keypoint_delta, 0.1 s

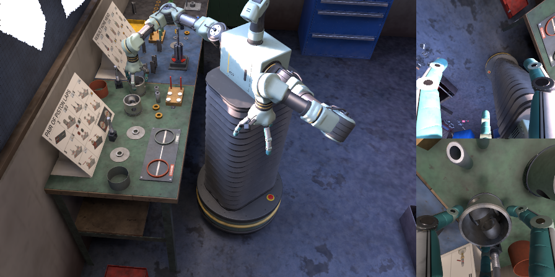R -368 1317 1632, 0 100 0, -90 0 -43, 87, tips 0 -53 147, 44 25 146, -44 26 146. L 203 1005 946, 0 100 0, -99 0 15, 142, tips 0 82 147, 71 -41 147, -71 -41 147. Base. Camera 1390, 1 73 68, 100 -2 0

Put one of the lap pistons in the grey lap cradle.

R500500500467500484534500516t500518498i478487495m522487495 L500500500 B500500500
